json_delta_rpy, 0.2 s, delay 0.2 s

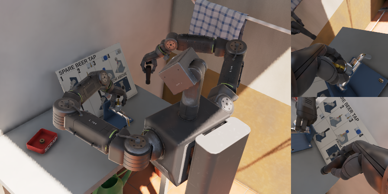R 534 -236 220, 0 0 -100, 79 61 0, 20, tips 13 22 104, 21 56 105, 4 55 105, -9 36 47, -19 35 43. L 503 -29 118, 0 0 -100, 12 99 0, 33, tips 12 -15 105, 20 -61 105, 5 -60 105, -8 -36 47, -18 -35 43. Base. Camera -521 727 1130, 59 -54 -60, -63 -77 6

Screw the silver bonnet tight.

{"right": {"grip": 0.07}, "left": {"position": {"x": 0.7, "y": 0.9, "z": 0.1}, "rotation": {"roll": 0.2, "pitch": -0.5, "yaw": 17.3}, "grip": 0.49, "thumb": {"thumb_x": 0.3, "thumb_y": 2.6, "thumb_z": 0.0}, "index": {"index_x": -0.1, "index_y": -3.3, "index_z": 0.0}, "middle": {"middle_x": 0.1, "middle_y": -2.7, "middle_z": 0.1}}}
